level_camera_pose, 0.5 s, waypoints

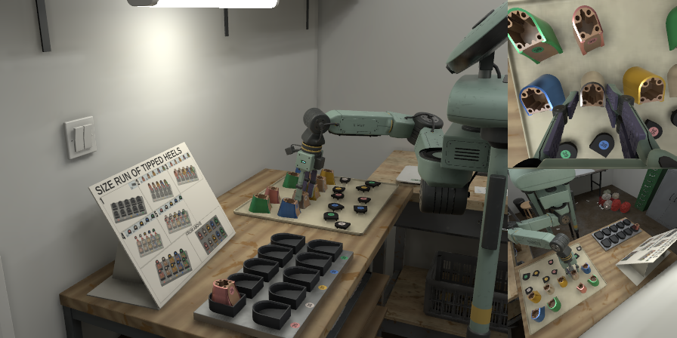R 147 551 1565, -16 98 10, 54 0 84, 46. Base. Camera 1451, -1 29 96, 100 2 0
R537638641484598510554500584046 B500500500

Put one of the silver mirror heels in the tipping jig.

R537638641484598510554500584028
